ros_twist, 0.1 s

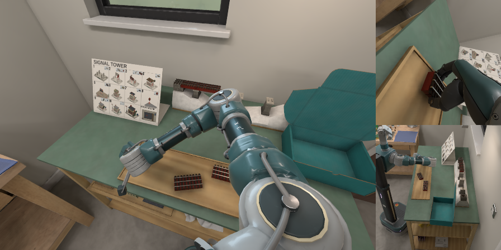R 525 -135 29, 21 -45 -87, 91 41 0, 45, tips 15 15 124, 24 73 125, 6 78 125, -10 40 59, -21 39 54. Base. Head -42 46. Camera 113 -58 609, 52 -46 -72, -67 -74 0

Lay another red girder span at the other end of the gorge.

twist: {linear: {x: 0.001, y: -0.001, z: 0.057}, angular: {x: 0.00, y: 0.00, z: 0.00}}
gripper: {position: 0.031}
thumb: {thumb_x: 0.000, thumb_y: 0.000, thumb_z: 0.000}
index: {index_x: 0.000, index_y: 0.000, index_z: 0.000}
middle: {middle_x: 0.000, middle_y: 0.000, middle_z: 0.000}
ring: {ring_x: 0.000, ring_y: 0.000, ring_z: 0.000}
little: {little_x: 0.000, little_y: 0.000, little_z: 0.000}
cmd_vel: {linear: {x: 0.000, y: 0.000}, angular: {z: 0.00}}
head: {pan: 0.00, tilt: 0.00}
